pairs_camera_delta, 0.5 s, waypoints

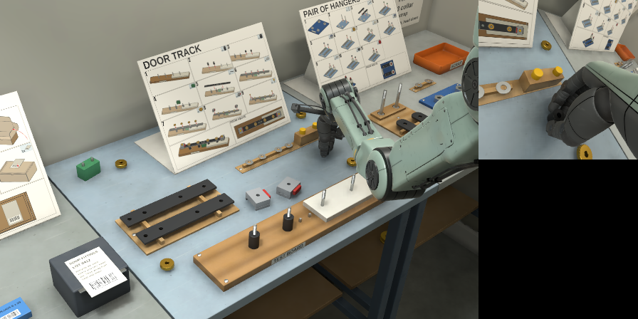R 234 -33 1699, -4 82 58, 25 -55 80, 14, tips 20 38 148, 31 71 150, 8 72 149, -13 49 74. Base. Camera 1812, 4 -82 -57

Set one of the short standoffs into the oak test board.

position x=+12 y=-15 z=-75 rotation rx=+0.0 ry=-6.3 rz=-4.5 grip=-14 thumb thumb_x=+2 thumb_y=+18 thumb_z=-6 index index_x=-2 index_y=-10 index_z=-3 middle middle_x=+0 middle_y=-9 middle_z=-4 ring ring_x=+0 ring_y=+1 ring_z=-5 | base forward=+0 left=+0 turn_left=+0.0
